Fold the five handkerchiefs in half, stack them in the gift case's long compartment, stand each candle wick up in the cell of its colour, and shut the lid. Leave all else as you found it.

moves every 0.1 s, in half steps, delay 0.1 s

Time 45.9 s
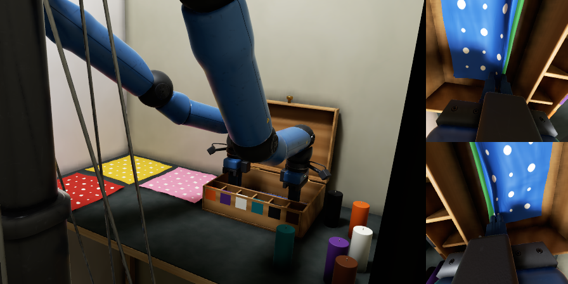C516 R566624505500600501551499586004e524551438 L522624531500600501449501414019e462532490

hold
hold
R497500498 L498500496
R495500496 L497500495
R497498495 L497500495
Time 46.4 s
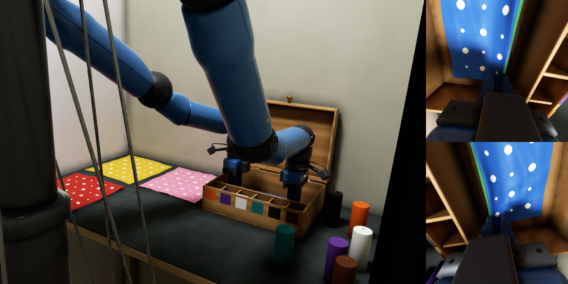C516 R566624505500600501551499586018e523551438 L522624531500600501449501414018e462533489

R497496495 L497496495
R497496495 L497494495
R500486497 L498486496
R500470500 L500470500
R502452501 L500452503
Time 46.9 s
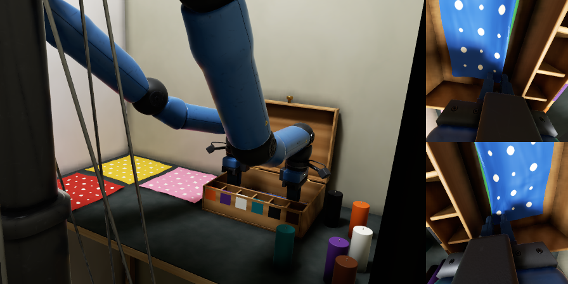C516 R565621504500600501551499586018e523552437 L522621530500600501449501414018e459537487

R500436503 L500438503
R500432503 L502432501
R500436500 L500436500
R500448500 L500448500
R500464500 L500464500
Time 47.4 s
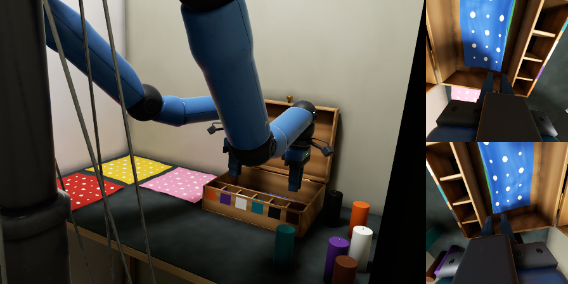C516 R565605504500600501551499586018e522552437 L522605530500600501449501414018e456541485

R500478500 L500478500
hold
hold
hold
hold
B501503500
